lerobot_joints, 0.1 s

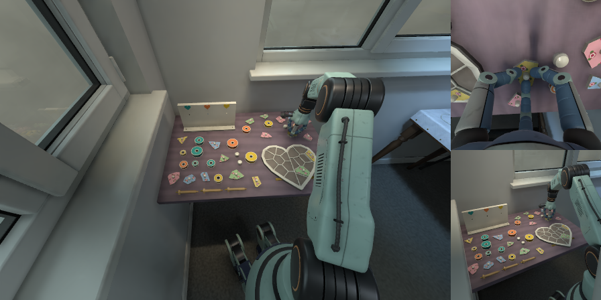R joints 38 45 69 8 58 11, 474 -380 23, 0 0 -100, 61 -79 0, 17, tips 0 -17 146, 14 9 146, -15 8 146. Torso joints 150. Base. Camera 53 184 632, 57 -21 -79, -35 -94 0
{"j1.pos": 37.6, "j2.pos": 44.6, "j3.pos": 68.6, "j4.pos": 8.3, "j5.pos": 57.8, "j6.pos": 11.2, "grip.pos": 12, "thumb_x.pos": 0.0, "thumb_y.pos": -16.5, "thumb_z.pos": 146.3, "index_x.pos": 14.3, "index_y.pos": 8.6, "index_z.pos": 146.2, "middle_x.pos": -14.5, "middle_y.pos": 8.3, "middle_z.pos": 146.3, "t1.pos": 149.9, "forward.pos": 0.0, "left.pos": 0.0, "turn_left.pos": 0.0}

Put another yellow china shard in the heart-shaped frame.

{"j1.pos": 37.6, "j2.pos": 44.6, "j3.pos": 68.6, "j4.pos": 8.3, "j5.pos": 57.7, "j6.pos": 11.2, "grip.pos": 11, "thumb_x.pos": 0.0, "thumb_y.pos": -14.6, "thumb_z.pos": 146.3, "index_x.pos": 12.9, "index_y.pos": 7.6, "index_z.pos": 146.2, "middle_x.pos": -12.6, "middle_y.pos": 7.4, "middle_z.pos": 146.3, "t1.pos": 149.9, "forward.pos": 0.0, "left.pos": 0.0, "turn_left.pos": 0.0}
